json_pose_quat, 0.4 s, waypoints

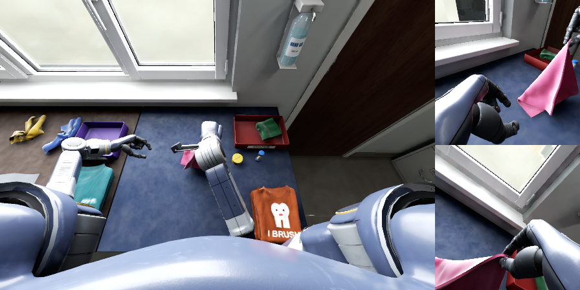R 447 45 232, 27 6 -96, 96 -2 27, 0, tips 14 40 124, 16 53 126, 6 45 63, -10 43 56, -22 42 51. L 418 323 154, -19 -65 -74, -91 40 -12, 15, tips 15 -26 125, 15 -68 125, 6 -43 74, -9 -40 66, -21 -39 60. Base. Head 0 60. Camera 99 3 777, 50 0 -87, 0 -100 0
{"right": {"position": [0.447, 0.045, 0.232], "rotation": [0.075, 0.705, 0.695, 0.121], "gripper": 0.000, "thumb": [0.014, 0.040, 0.124], "index": [0.016, 0.053, 0.126], "middle": [0.006, 0.045, 0.063], "ring": [-0.010, 0.043, 0.056], "little": [-0.022, 0.042, 0.051]}, "left": {"position": [0.418, 0.323, 0.154], "rotation": [0.269, 0.489, -0.794, 0.241], "gripper": 0.015, "thumb": [0.015, -0.026, 0.125], "index": [0.015, -0.068, 0.125], "middle": [0.006, -0.043, 0.074], "ring": [-0.009, -0.040, 0.066], "little": [-0.021, -0.039, 0.060]}, "base": [0.000, 0.000, 0.000], "head": [0.001, 1.051]}

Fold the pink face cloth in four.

{"right": {"position": [0.444, 0.051, 0.290], "rotation": [0.077, 0.705, 0.694, 0.119], "thumb": [0.021, 0.084, 0.097], "index": [0.027, 0.009, 0.095], "ring": [-0.010, 0.043, 0.055], "little": [-0.021, 0.041, 0.051]}, "left": {"position": [0.419, 0.321, 0.162], "rotation": [0.337, 0.530, -0.716, 0.304], "gripper": 0.016, "thumb": [0.015, -0.025, 0.125], "middle": [0.007, -0.044, 0.074], "ring": [-0.010, -0.040, 0.066], "little": [-0.021, -0.039, 0.059]}, "base": [-0.001, 0.001, 0.000]}
